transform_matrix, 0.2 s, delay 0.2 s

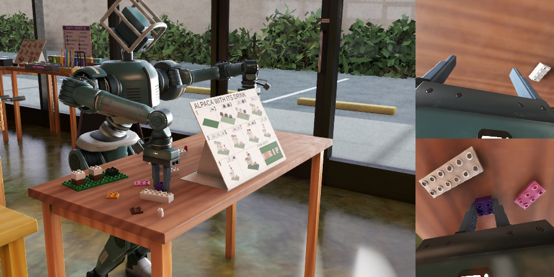R 552 -326 18, 1 -1 -100, -100 -8 -1, 31. L 380 382 116, 0 0 -100, 0 -100 0, 110. Base. Camera 1520 -1263 503, -62 74 -24, 77 64 1
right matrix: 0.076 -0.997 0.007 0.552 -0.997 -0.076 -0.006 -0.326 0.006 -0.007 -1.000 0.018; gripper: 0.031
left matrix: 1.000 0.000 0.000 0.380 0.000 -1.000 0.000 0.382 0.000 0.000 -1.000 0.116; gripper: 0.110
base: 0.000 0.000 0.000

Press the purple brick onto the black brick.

right matrix: 0.076 -0.997 0.008 0.551 -0.997 -0.076 -0.005 -0.326 0.006 -0.007 -1.000 0.027; gripper: 0.000
